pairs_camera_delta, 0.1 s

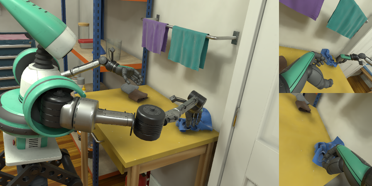R 242 157 1233, -7 90 43, 23 -40 89, 0, tips 16 45 122, 21 56 125, 4 54 124, -12 51 122, -27 53 109. L -25 -63 1339, 41 72 -56, -87 13 -47, 59, tips 15 -9 124, 21 -84 126, 4 -84 125, -13 -84 122, -28 -86 109. Base. Camera 1515, 7 -92 -38

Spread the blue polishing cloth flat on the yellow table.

R: position x=-5 y=-24 z=-13 rotation rx=+3.1 ry=+2.3 rz=-0.1 thumb thumb_x=+1 thumb_y=+8 thumb_z=-3 index index_x=-1 index_y=-8 index_z=-3 middle middle_x=+0 middle_y=-2 middle_z=-1 ring ring_x=+0 ring_y=+0 ring_z=+0 little little_x=+0 little_y=+1 little_z=+0 | L: position x=+0 y=+0 z=+0 thumb thumb_x=+0 thumb_y=-1 thumb_z=+0 index index_x=+0 index_y=+0 index_z=+0 middle middle_x=+0 middle_y=+0 middle_z=+0 little little_x=+0 little_y=+0 little_z=+0 | base forward=+0 left=+0 turn_left=+0.0
